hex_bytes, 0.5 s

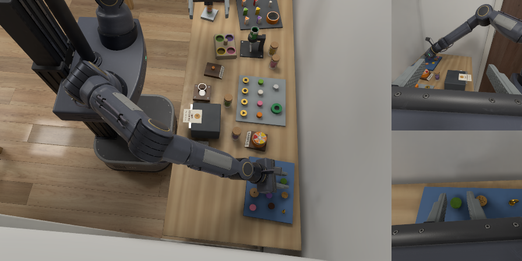R 298 985 211, 79 61 -3, -4 0 -100, 35. L 33 724 726, 0 7 -100, -100 2 0, 110. Base. Camera 1033, -2 92 38, 100 2 0

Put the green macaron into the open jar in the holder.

7797DE87E7FF8137F8AE8800800800800800800000800800800
